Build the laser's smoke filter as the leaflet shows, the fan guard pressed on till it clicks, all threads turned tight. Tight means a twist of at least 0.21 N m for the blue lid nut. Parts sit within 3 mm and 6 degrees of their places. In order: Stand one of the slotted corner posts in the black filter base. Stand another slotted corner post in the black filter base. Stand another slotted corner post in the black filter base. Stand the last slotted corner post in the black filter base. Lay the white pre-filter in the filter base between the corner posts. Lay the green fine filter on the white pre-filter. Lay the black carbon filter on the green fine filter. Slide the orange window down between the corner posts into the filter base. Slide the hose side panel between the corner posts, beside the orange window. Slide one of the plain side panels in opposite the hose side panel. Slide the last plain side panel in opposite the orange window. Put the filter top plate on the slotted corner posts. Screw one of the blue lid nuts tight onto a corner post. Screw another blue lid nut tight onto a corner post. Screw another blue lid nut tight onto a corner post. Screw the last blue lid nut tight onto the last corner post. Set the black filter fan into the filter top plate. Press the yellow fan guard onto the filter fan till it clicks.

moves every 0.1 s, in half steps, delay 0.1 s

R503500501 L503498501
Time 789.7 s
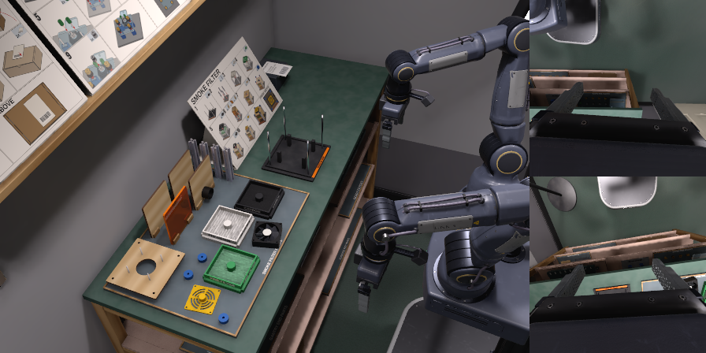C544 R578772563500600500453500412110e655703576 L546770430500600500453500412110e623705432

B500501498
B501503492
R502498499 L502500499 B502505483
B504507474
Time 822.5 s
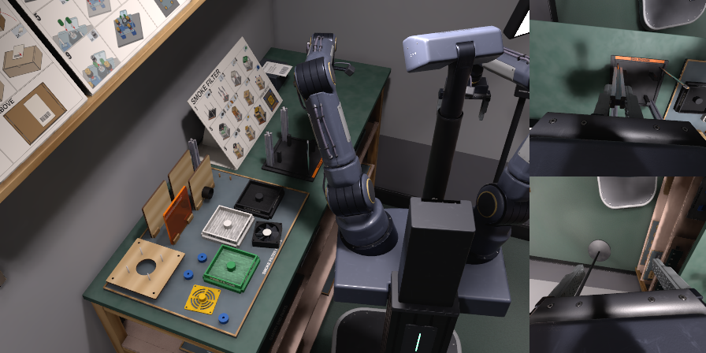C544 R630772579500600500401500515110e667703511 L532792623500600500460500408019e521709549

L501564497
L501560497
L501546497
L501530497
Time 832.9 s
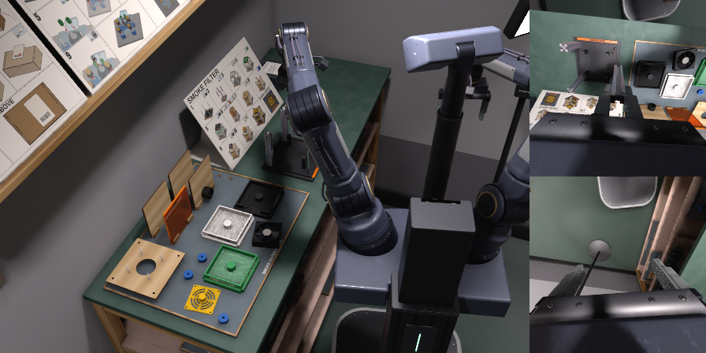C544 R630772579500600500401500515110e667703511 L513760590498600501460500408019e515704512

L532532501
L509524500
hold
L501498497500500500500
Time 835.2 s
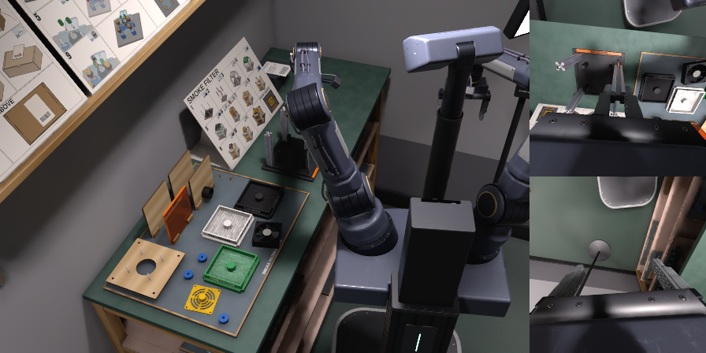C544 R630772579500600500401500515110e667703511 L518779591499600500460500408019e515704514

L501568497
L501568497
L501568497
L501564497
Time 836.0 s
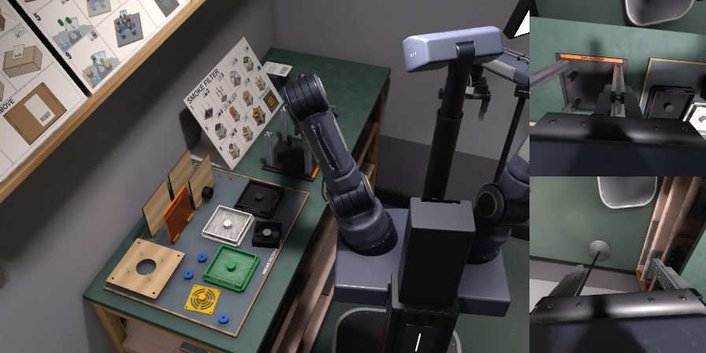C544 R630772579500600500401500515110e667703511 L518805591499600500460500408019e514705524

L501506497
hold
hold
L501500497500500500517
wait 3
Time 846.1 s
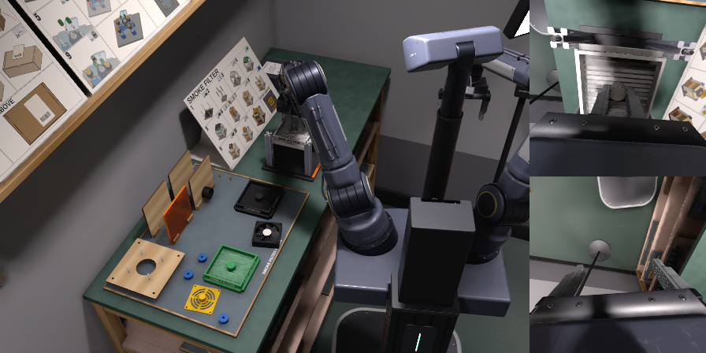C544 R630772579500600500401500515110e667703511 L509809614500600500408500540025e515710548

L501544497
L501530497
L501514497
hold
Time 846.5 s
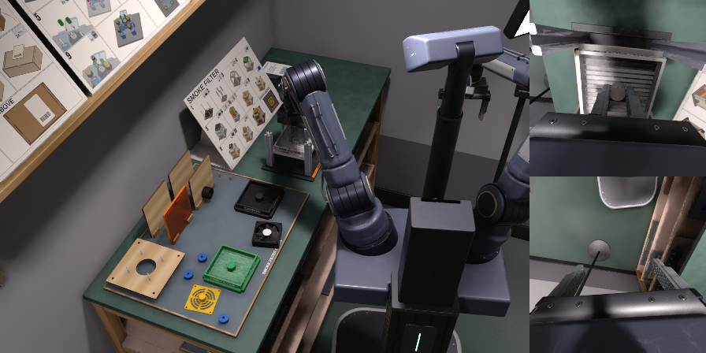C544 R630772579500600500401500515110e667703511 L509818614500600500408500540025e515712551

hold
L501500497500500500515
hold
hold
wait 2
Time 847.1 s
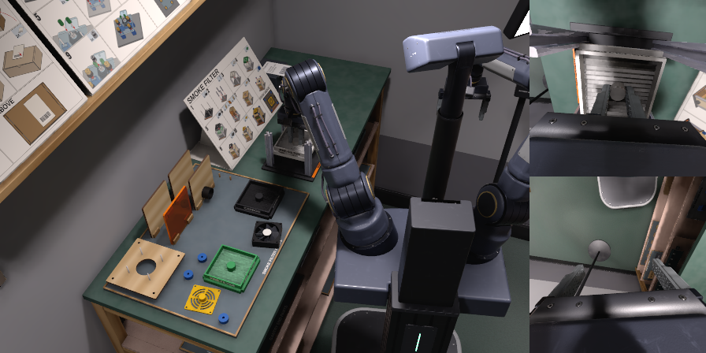C544 R630772579500600500401500515110e667703511 L509818613500600500408500540038e515712551

hold
L502494499
L500474500
L499454494500498500500
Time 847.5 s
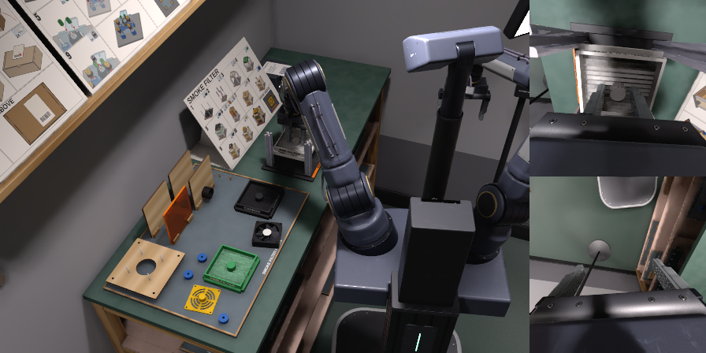C544 R630772579500600500401500515110e667703511 L509817614500600500408500540040e515712551

L488446468500488500500
L476454438500478500500
L467474418500470500500
L463494404500466500500
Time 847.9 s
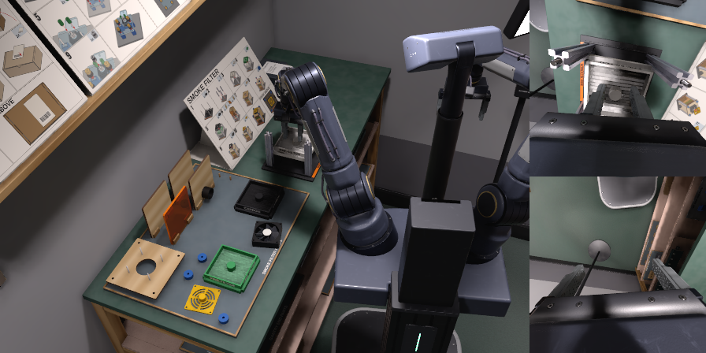C544 R630772579500600500401500515110e667703511 L504808603500600500404500526040e514707537

L462506403500464500500
L459508402500464500503
L459508402500464500500
L462508403498464501500
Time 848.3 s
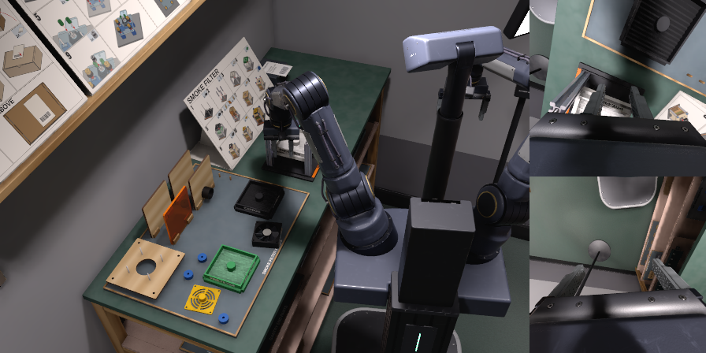C544 R630772579500600500401500515110e667703511 L495810583500600500400500500040e514704522

L462508403498464501500
L462506403500464500500
L460506404500464500500
L460506404500464500500
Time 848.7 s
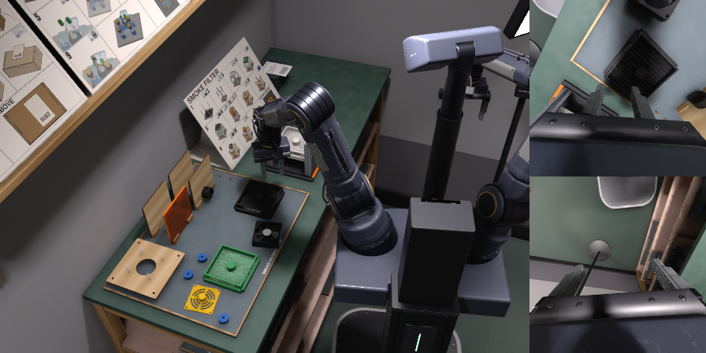C544 R630772579500600500401500515110e667703511 L487811563500600500403500474043e517703510

L461508401498464501500
L462508403498464501500
L460508404500464500500
L459506402500464500500
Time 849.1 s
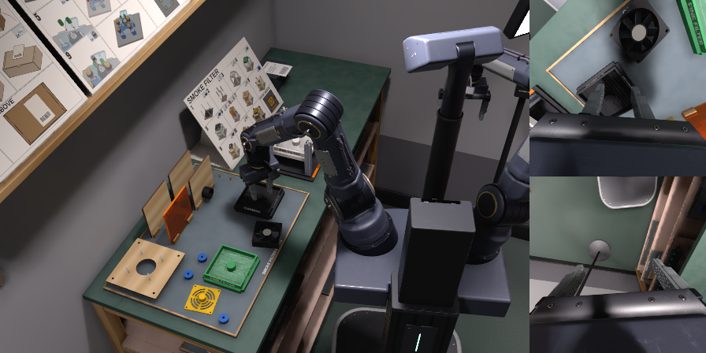C544 R630772579500600500401500515110e667703511 L478813543500600500414500450043e521703503

L461506401498464501500
L462508403498464501503
L460508404500464500500
L458508400500464500500e485498540
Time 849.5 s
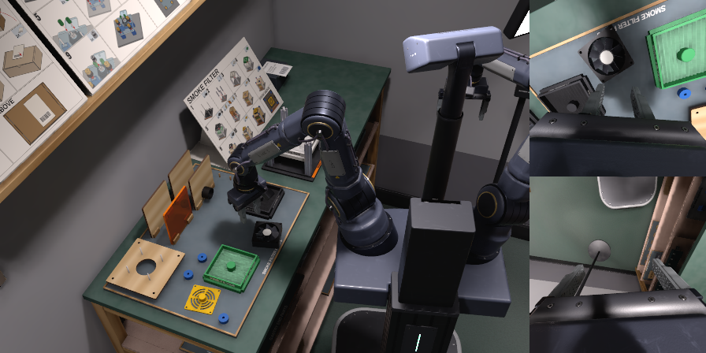C544 R630772579500600500401500515110e667703511 L469815522500600501430501429043e523702504

L459508402498464501500
L462508403497464499500
L462506407498464501500e430526624
L462508416499468503500e413544626
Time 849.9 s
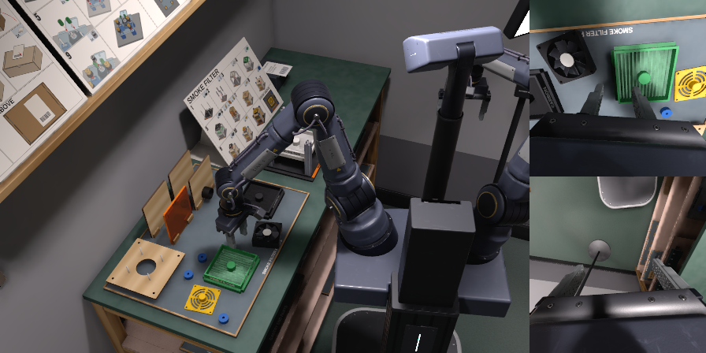C544 R630772579500600500401500515110e667703511 L460817503501600500451501413046e514704522

L472524440499478503500e418550584
L488534473
L500524491500498500500
hold
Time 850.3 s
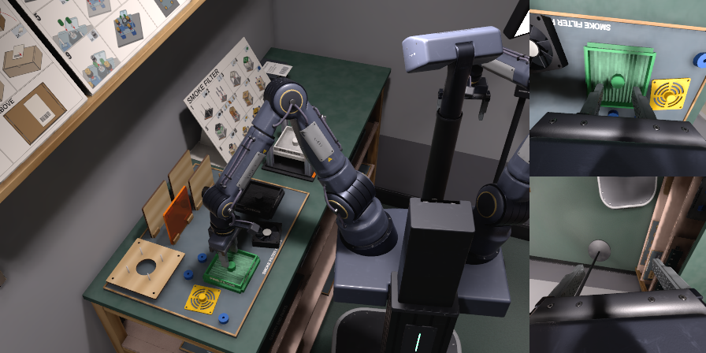C544 R630772579500600500401500515110e667703511 L456822495500600500460500408046e501713534

hold
hold
L499518498500500500497
L499538498
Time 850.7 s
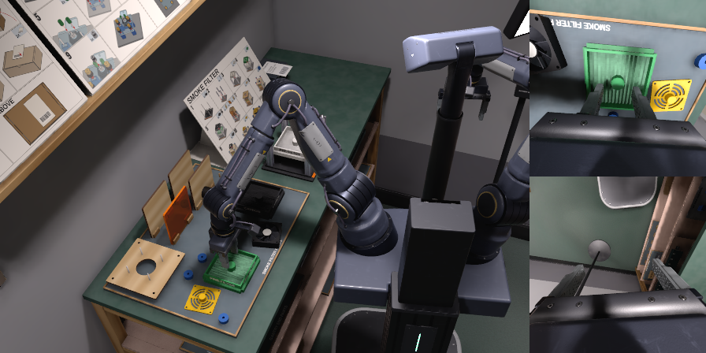C544 R630772579500600500401500515110e667703511 L457823495500600500460500408046e500713535

L500546500
L502538499
L502522499
L502508499
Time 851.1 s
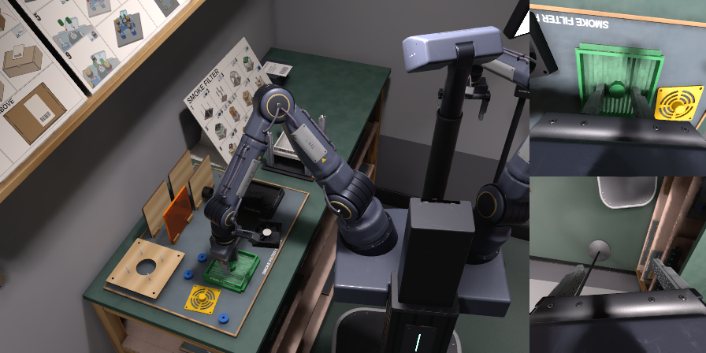C544 R630772579500600500401500515110e667703511 L456831495501600500460500408043e493718537

hold
L502498499500498500460
L502498499500498500460
L501498497500500500472
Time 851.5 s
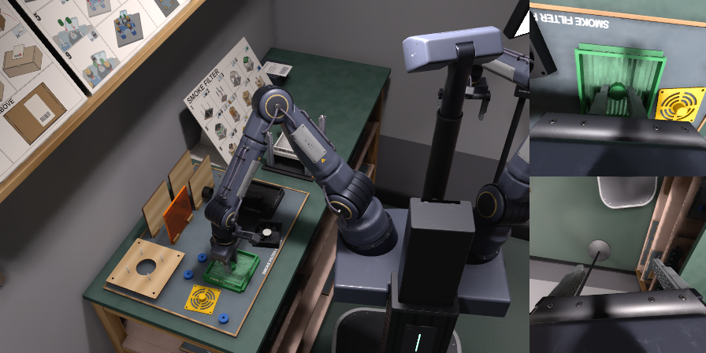C544 R630772579500600500401500515110e667703511 L456831495500600500461500408025e493718537

hold
hold
hold
L504474503
L506450511
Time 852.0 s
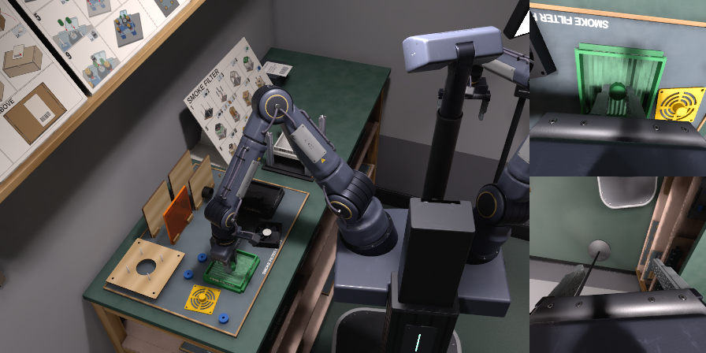C544 R630772579500600500401500515110e667703511 L456831495501600500460500408025e495717537

L517438536
L529444559e604430424
L538452580e614432369
L538458588e596458358
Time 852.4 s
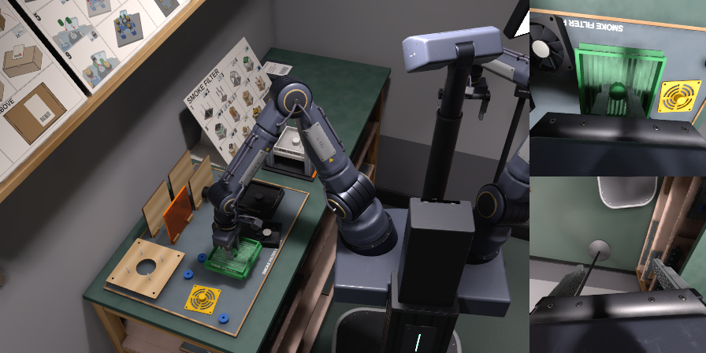C544 R630772579500600500401500515110e667703511 L460820504500600500460500408025e514704521

L542460596
L542460596
L543460597
L543462597
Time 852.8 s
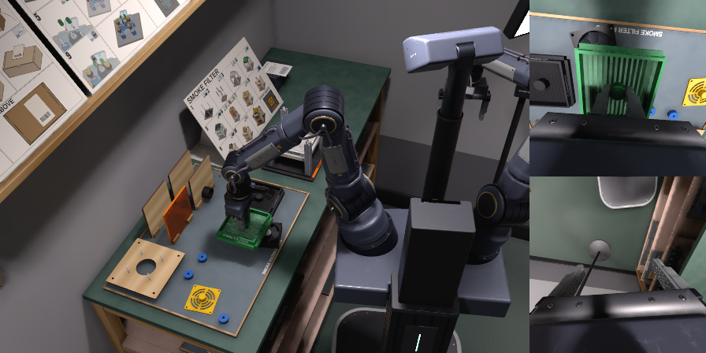C544 R630772579500600500401500515110e667703511 L469811524500600499460499408025e526702503

L545462601
L544464599
L544462599
L545462601
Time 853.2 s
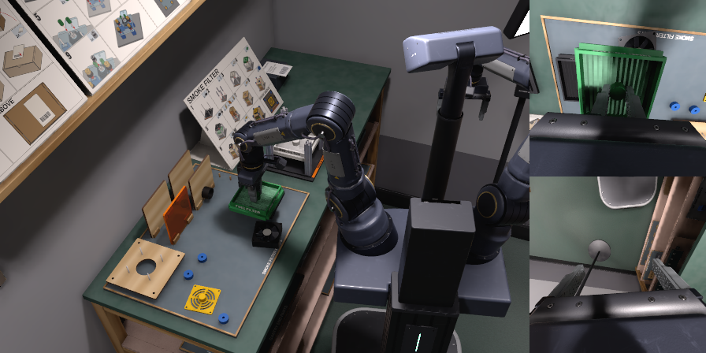C544 R630772579500600500401500515110e667703511 L478803545500600499460499408025e526702501

L544462599
L544462599
L542462600
L541464598
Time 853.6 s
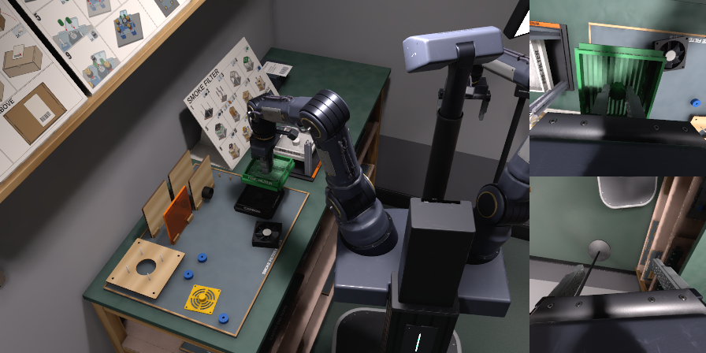C544 R630772579500600500401500515110e667703511 L488796565500600499460499408025e521703506

L545462601
L544462599
L544462599
L543462597
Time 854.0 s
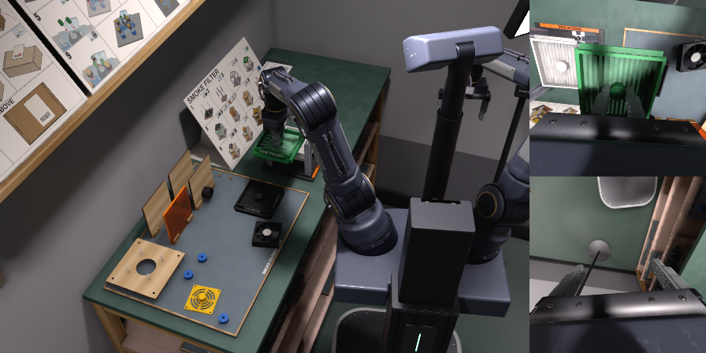C544 R630772579500600500401500515110e667703511 L498787589500600499460500408025e516704517

L544464599
L542470596
L536502580
L527542558
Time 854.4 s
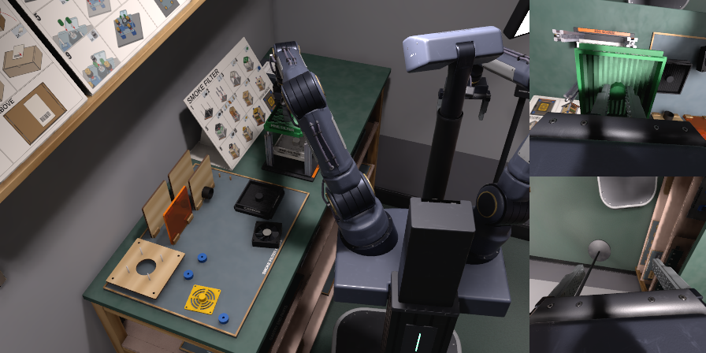C544 R630772579500600500401500515110e667703511 L506781607500600499460500408025e512707533

L516562534
L506554511
L502534499
hold
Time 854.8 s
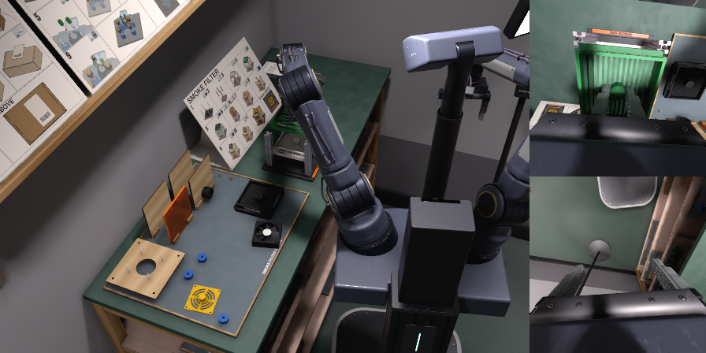C544 R630772579500600500401500515110e667703511 L509793614500600500460500408025e511709540

hold
L501498497
hold
L501500497
L499504498
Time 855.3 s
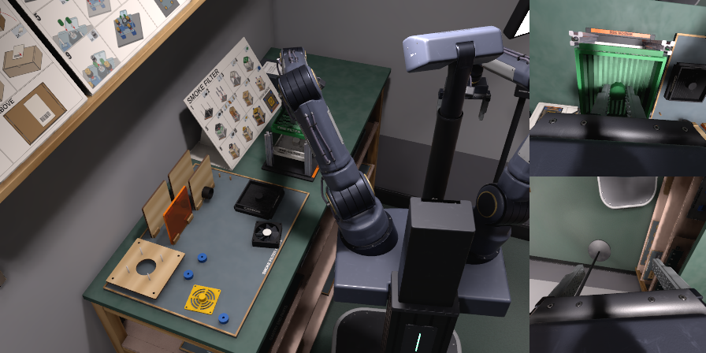C544 R630772579500600500401500515110e667703511 L509794614500600500460500408025e511709540

L499508498
L501510497
L501510497
L501508497
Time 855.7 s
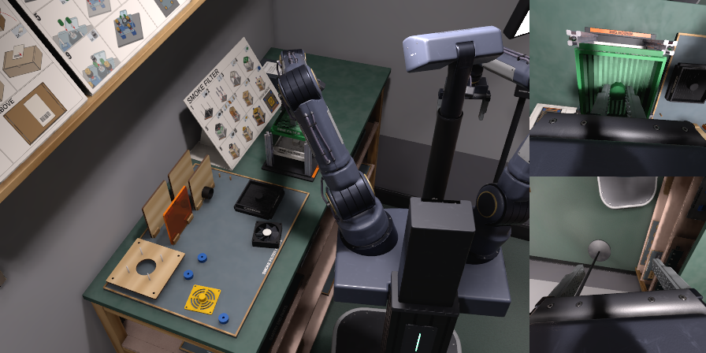C544 R630772579500600500401500515110e667703511 L509796614501600500460500408025e511709541

L501504497
hold
hold
L501516497
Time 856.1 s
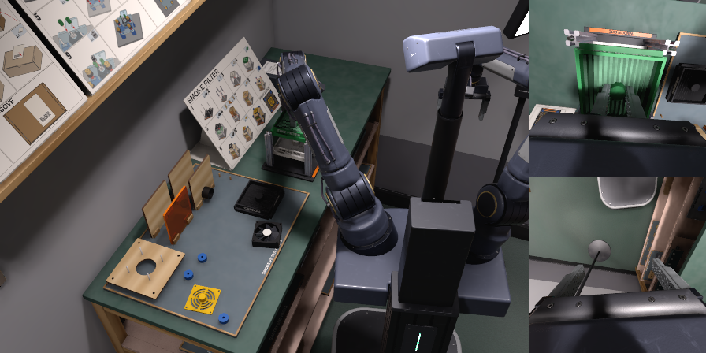C544 R630772579500600500401500515110e667703511 L509797614500600500460500408025e511709541

L501536497
L501552497
L501554497
L501544497
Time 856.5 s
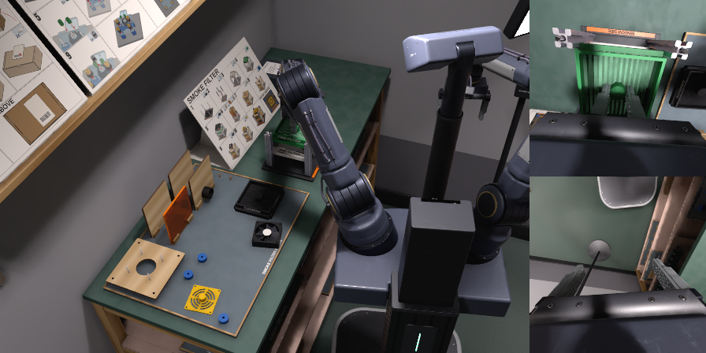C544 R630772579500600500401500515110e667703511 L509807614501600500460500408025e510711545

L501528497
L501512497
hold
L501498497
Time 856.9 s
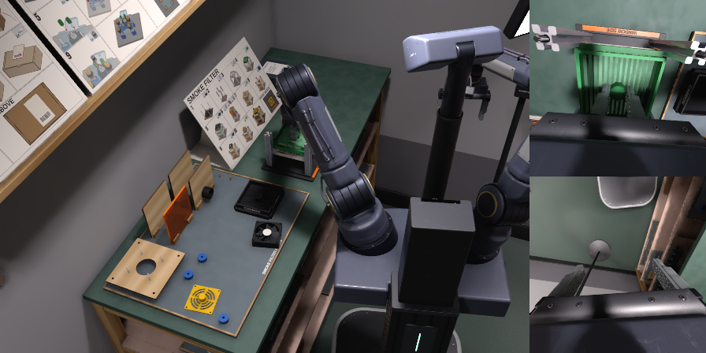C544 R630772579500600500401500515110e667703511 L509811614500600500460500408025e510712546

hold
L501500497500500500515
hold
hold
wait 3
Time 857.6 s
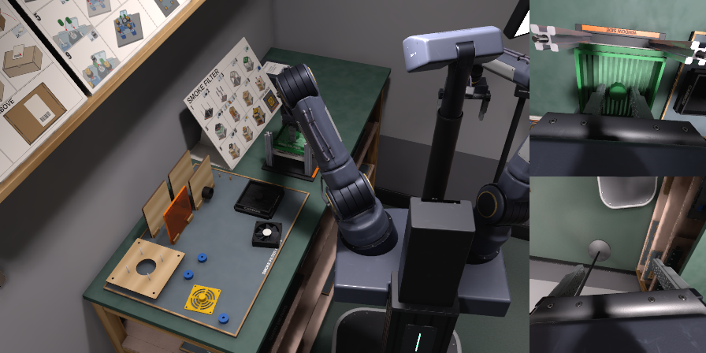C544 R630772579500600500401500515110e667703511 L509811614500600500460500408040e510712547

L502494499
L502474499
L496452493
L480446467
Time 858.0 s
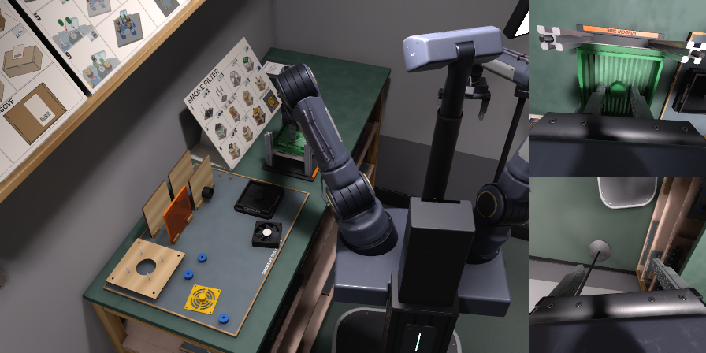C544 R630772579500600500401500515110e667703511 L509807613500600500460500408040e510711544

L465458439500500500503
L453482416
L445500405
L444512403500498500500
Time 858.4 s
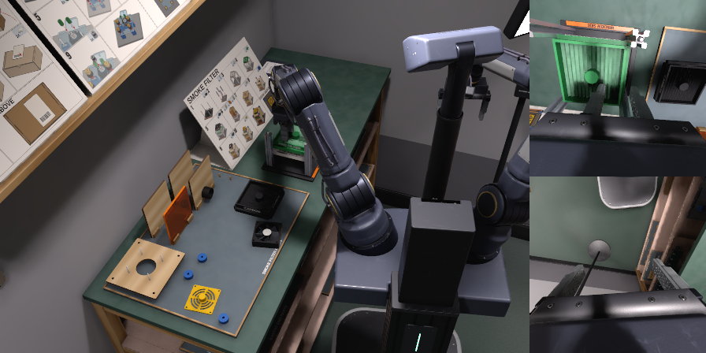C544 R630772579500600500401500515110e667703511 L499802598501600500460500408040e512706530

L444512403500498500505
L442512400
L441512402
L442518404
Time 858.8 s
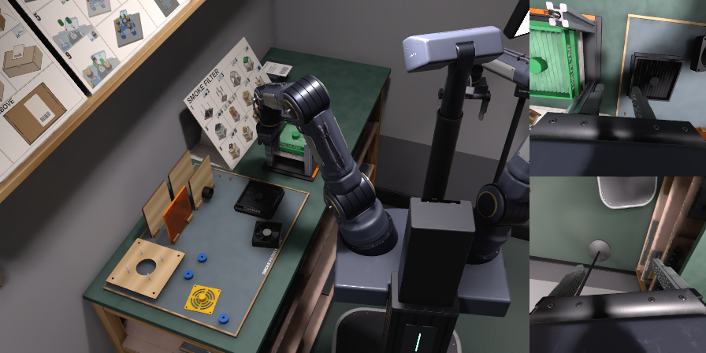C544 R630772579500600500401500515110e667703511 L487805578501600500461501408045e515704519

L448528410
L460548429
L472566452
L485566472
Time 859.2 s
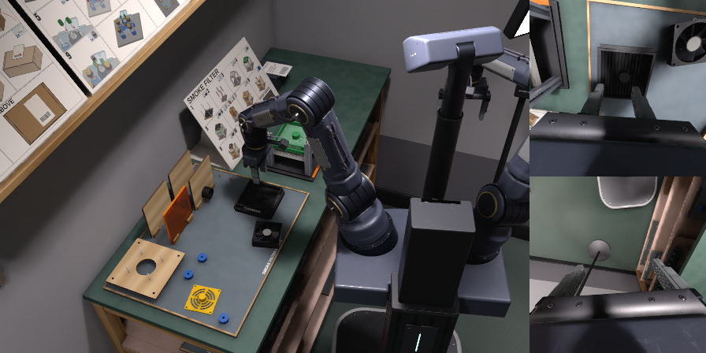C544 R630772579500600500401500515110e667703511 L477815564501600500461500408045e515704520

L496550488
L501526497501498502500
hold
hold
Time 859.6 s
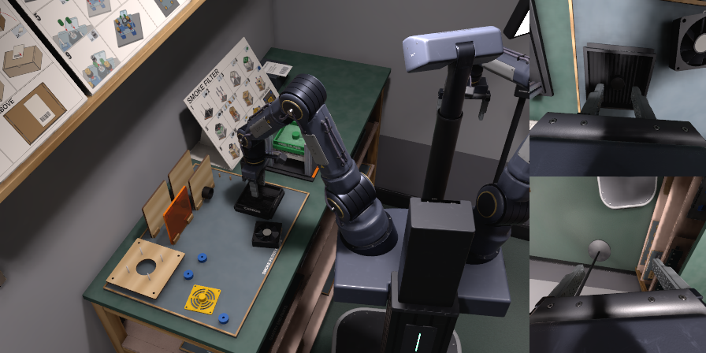C544 R630772579500600500401500515110e667703511 L477822562500600500462500408045e512705524

hold
L499518498500500500497
L499538498
L501546497
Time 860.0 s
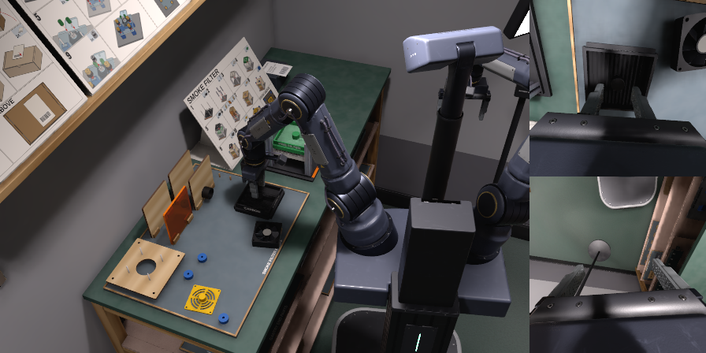C544 R630772579500600500401500515110e667703511 L476826562500600500462500408045e510706527

L501538497
L501524497
hold
hold
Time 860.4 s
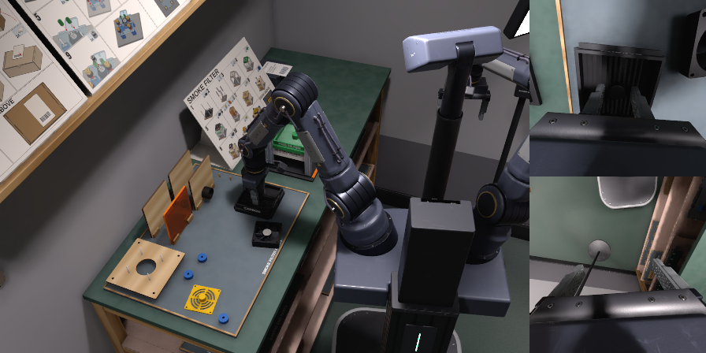C544 R630772579500600500401500515110e667703511 L476832562501600500462500408042e507708531

L502498499500500500460
L502498499500500500460
L502498499500500500473
hold
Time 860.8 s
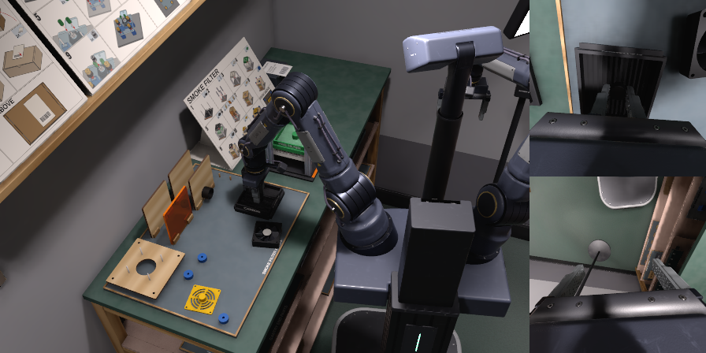C544 R630772579500600500401500515110e667703511 L476831562501600500462500408025e508708531

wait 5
L501476497
L501450497
L502422499
L503404501
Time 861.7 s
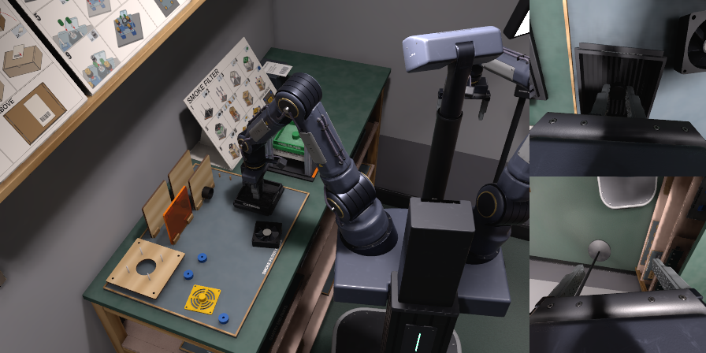C544 R630772579500600500401500515110e667703511 L476822562500600500462500408025e512705524

L507396510
L514396518
L522400533500502500500
L530410548
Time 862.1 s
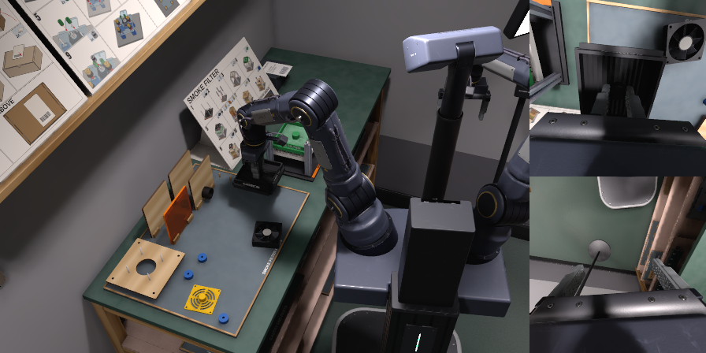C544 R630772579500600500401500515110e667703511 L479801566500600500461500408025e519703512

L541426564
L547442575
L551460584
L555472586
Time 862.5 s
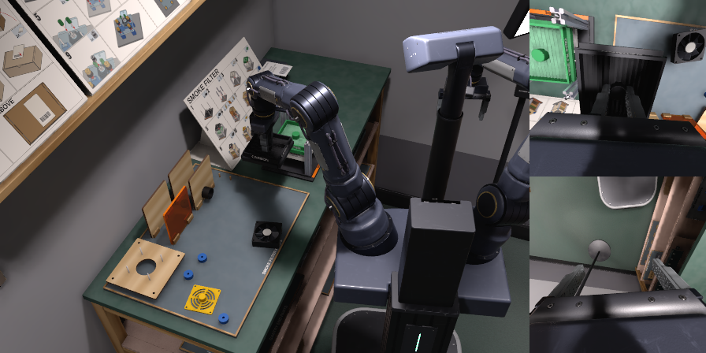C544 R630772579500600500401500515110e667703511 L488788582500600500461500408025e517703514

L556482588
L557486590
L557488590
L555492586500502500500
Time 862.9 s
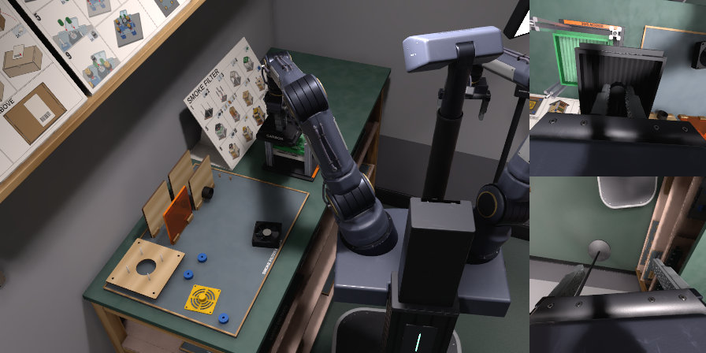C544 R630772579500600500401500515110e667703511 L500785601500600499461500408025e513705526

L549508576
L539528561e485520560
L522540533
L507540510
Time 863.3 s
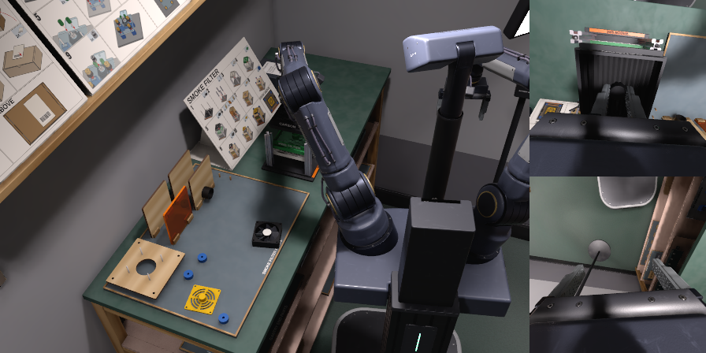C544 R630772579500600500401500515110e667703511 L509791614500600499461499408025e510709539

L501522497
hold
hold
L501498497
L501502497
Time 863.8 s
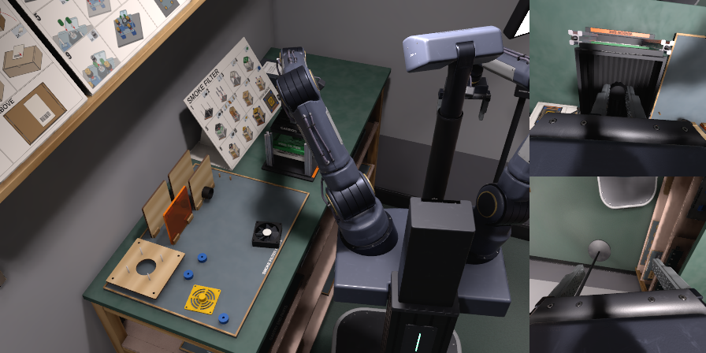C544 R630772579500600500401500515110e667703511 L509794614500600499460500408025e510709540

L501506497
L502508499
L502508499
L501508497
